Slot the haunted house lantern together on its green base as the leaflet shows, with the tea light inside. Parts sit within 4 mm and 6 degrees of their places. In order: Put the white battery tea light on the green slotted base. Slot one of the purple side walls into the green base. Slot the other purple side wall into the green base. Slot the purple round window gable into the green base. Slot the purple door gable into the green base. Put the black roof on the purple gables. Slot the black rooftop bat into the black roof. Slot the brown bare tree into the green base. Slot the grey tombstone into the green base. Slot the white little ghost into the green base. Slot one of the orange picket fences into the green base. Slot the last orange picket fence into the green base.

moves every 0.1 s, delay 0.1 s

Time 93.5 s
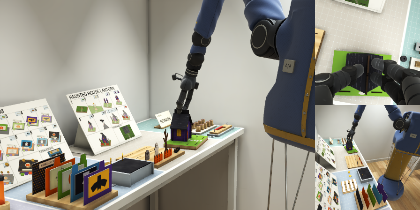C510 R526599809474595519534491594012t500482676i515517678m485517678e579414766

R497470502501508502500
R493469504502513504500
R489475506505517506500
R485483507507520509500
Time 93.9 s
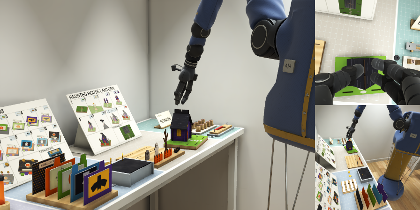C510 R524587811473593524547490588013t500482676i515517678m485517678e582407759

R484490505507521510500
R484494501506520511500
R485497495505520513500
R488500490502520513500
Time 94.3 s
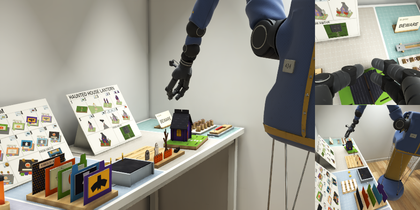C510 R517584813470586541572492569013t500482676i515517678m485517678e581406757

R490502486498519513500
R492505481494519513500
R495508475492519512500
R497510469490518511500
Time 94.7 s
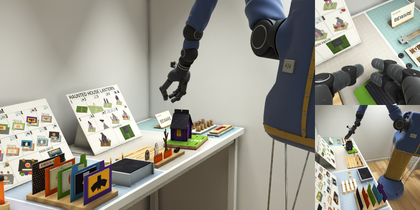C510 R513586807467582546589511544013t500482676i515517678m485517678e579408760

R499512464489518511500
R502513460489518511500
R504515457487518509500
R506516455484517506500
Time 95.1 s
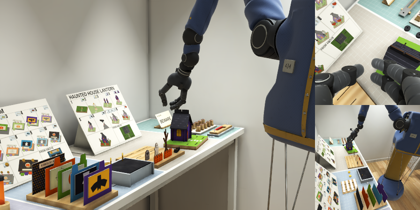C510 R512592791466584542594530516013t500482676i515517678m485517678e578412764

R508518454483516504500e491511508
R509519452482516502500e489512509
R510522452482516500500
R510525453483516499500
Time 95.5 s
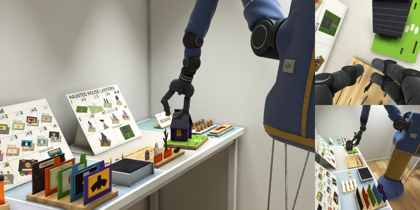C510 R515600770470591528592535484013t500482676i515517678m485517678e574416767

R511531454483517498500
R509534462486516498500
R506538477491511498500
R503538490496506499500
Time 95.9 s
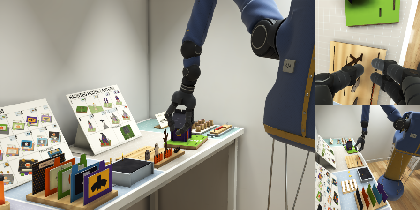C510 R519614753478596514586526456013t500482676i515517678m485517678e567427774

R501529497
R502517499
R502506499
hold
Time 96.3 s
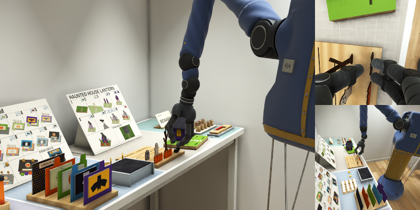C510 R520626752479597512584525452013t500482676i515517678m485517678e560440781

hold
R501499500
R501502500500501500500
R502507499
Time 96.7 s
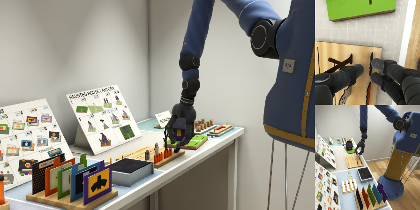C510 R520626752479597513584525452013t500482676i515517678m485517678e560441782

R502512498
R502513499
R502509499500500501500
R502504499
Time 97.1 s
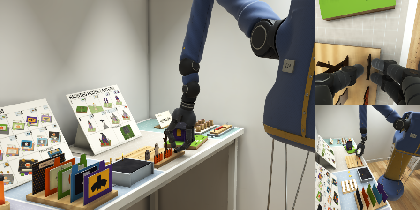C510 R520631751479597513584525452013t500482676i515517678m485517678e557446784

hold
hold
Rt500505500i500496500m500495500
hold
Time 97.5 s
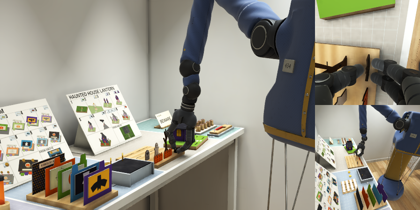C510 R520632751478597513584525452013t500482676i515517678m485517678e557447785

Ri500496500m500495500
Rt500505500i500496500m500495500
Rt500505500i500496500m500495500
Rt500499500i500496500m500499500
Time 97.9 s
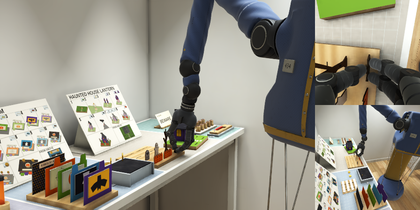C510 R520632751478597513584525452002t500487677i515512678m485511679e557447785

Rt500502499i500499500m500498499
Rt500508496i500496498m500493497
Rt500515493i500492496m500489495
Rt500516493i500489495m500487495
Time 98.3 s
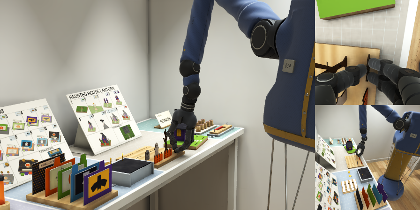C510 R520632751478597513584525452000t500488676i515511678m485510678e557447785

hold
hold
Rt500509496i500494497m500492497
Rt500501499i500499499m500499499
Rt500499500i500501500m500501500
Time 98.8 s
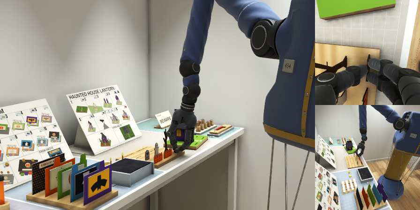C510 R520632751478597512584525452000t500489676i515510678m485510678e557447785

Rt500498500i500503500m500503500
Rt500498500i500503500m500503500
hold
Ri500501500
Rt500499500m500501500
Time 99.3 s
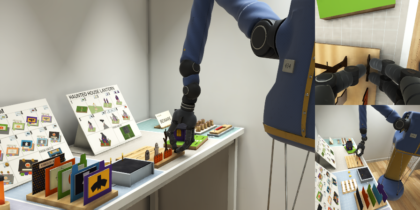C510 R520632751478597513584525452005t500486676i515513678m485513678e557447785

R501499499t500499500
R501500499t500499500
R501501499t500505500i500496500m500494499
Rt500505500
Rt500505500m500495500
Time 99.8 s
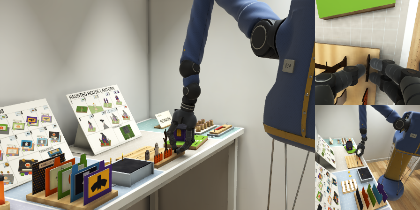C510 R520632751478597513584525452005t500486677i515513678m485513678e557448785

R501499500t500499500i500499501m500501500
Rt500506497i500497499m500496498
Rt500512495i500493497m500492496
Rt500517493i500489495m500488495
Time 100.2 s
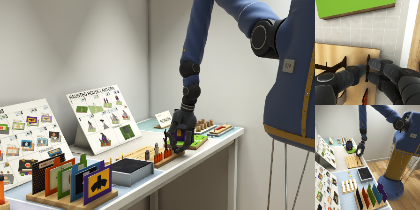C510 R520633751478597513584525452001t500487677i515511678m485511678e557448785

Rt500515493m500488495
Rt500515493i500489495
Rm500488495
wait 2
R501494499
R501489499
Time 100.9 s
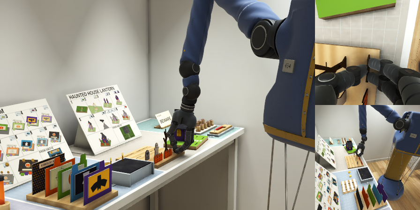C510 R520633751478597512584525452000t500489676i515510678m485510678e557448785

R501482500500500500500
R501476502
R500469510501500500500
R499464521503499500500
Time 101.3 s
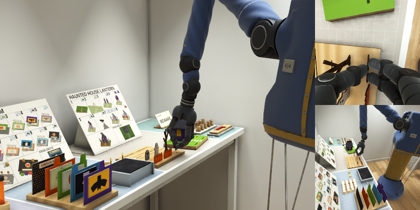C510 R520626752478597512584525452000t500490676i515510677m485510678e560441782

R499461533504499500500
R500461541506498501500
R501462546507498501500
R502464547507499500500e520471479
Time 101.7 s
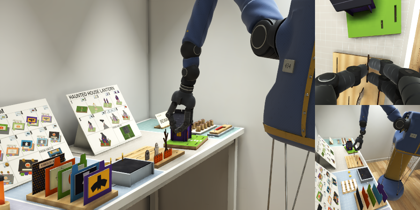C510 R519611765478596518585528455000t500490676i515510677m485510678e570424773

R503466549505499498500e517474480
R504466550503498497500e517478482
R505467550502497496500
R508469549500497494500
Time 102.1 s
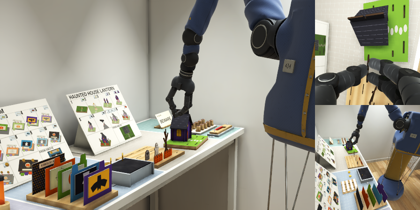C510 R520596786479595524586529459000t500490676i515510677m485510678e579411763

R510474543496497491500
R511479536491497489500
R509487524488498489500
R507494514487498489500
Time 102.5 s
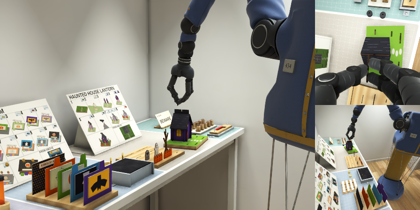C510 R524586805489598517591516462000t500490676i515510677m485510678e583406758

R506500507487498490500
R505504504489499491500
R504510502494499494500
R502513500
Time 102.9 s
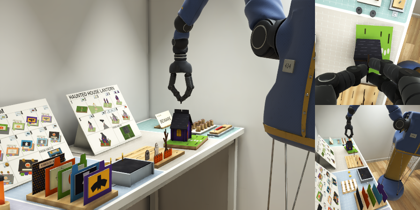C510 R527585809504600499593496464000t500490676i515510677m485510678e577409761

R501509499
hold
hold
hold
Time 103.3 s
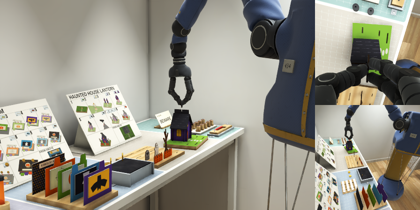C510 R527590809506600497593493464000t500490676i515510677m485510678e574412763

R501499499
R501501499500501500500
R501502499
R500503499
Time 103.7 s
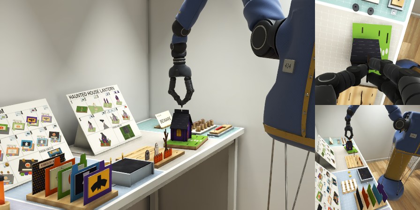C510 R528590809506600497593493464000t500490676i515510677m485510678e574412763

R500503499500500501500
R501503499
R502502499
R501503499
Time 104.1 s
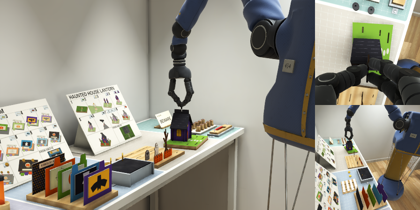C510 R527592809505600497593494464000t500490676i515510677m485510678e574414764

R501503499
R501503499
R501502499
R500502499
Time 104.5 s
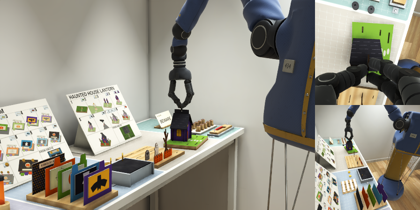C510 R527594809505600497593494464000t500490676i515510677m485510678e573415765

R501501500t500513494i500488495
R501500500
R501499499
hold
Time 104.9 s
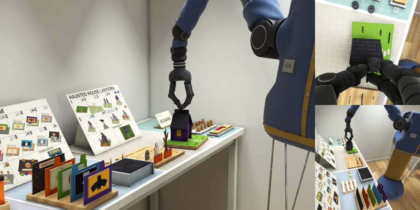C510 R527595809505600497593494464000t500490676i515510677m485510678e573415766

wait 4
R501498500t500509496i500492497m500491497
Rt500503499i500498499m500497499
R501497499t500499500i500501500m500501500
R501496499t500498500i500502500m500502500
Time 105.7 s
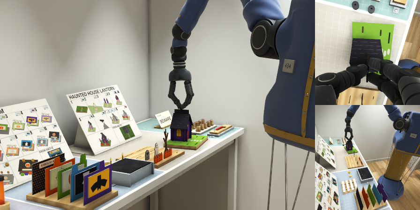C510 R527594809505600497593494463000t500490676i515510678m485511678e573415766

Rt500497500i500503500m500503500
R501497499t500495500i500504500m500504500
Rt500494500i500504500m500504500
Rt500496500
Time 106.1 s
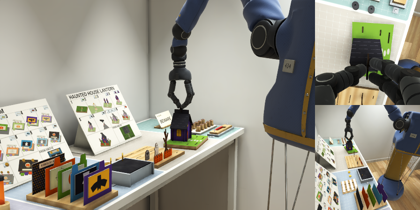C510 R527594809505600497593494464005t500486677i515514678m485514678e573415766

hold
hold
hold
hold
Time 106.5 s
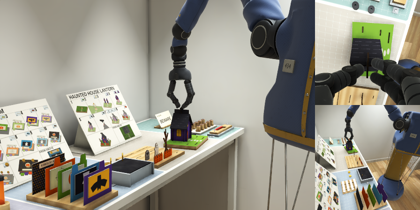C510 R527594809505600497593494464012t500482677i515516678m485516678e573415765

R501489499
R500479499501500500500
R496475497505501501500
R491478494511501503500
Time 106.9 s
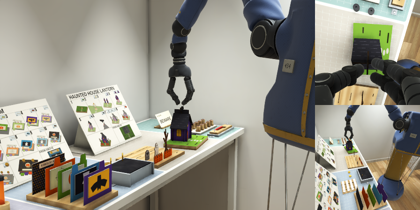C510 R527588809505600498593495463012t500482677i515516678m485516678e575412763

R484489489516501506500
R478499487519501509500
R474506484519501513500
R472509481518501515500
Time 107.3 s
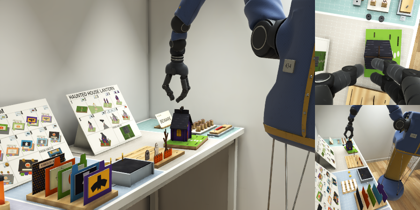C510 R519585805495597522592513462012t500482677i515516678m485517678e574406756

R469511474516501517500
R467513467513501517500
R470514457507502513500e471520512
R475512449501503507500e465516503
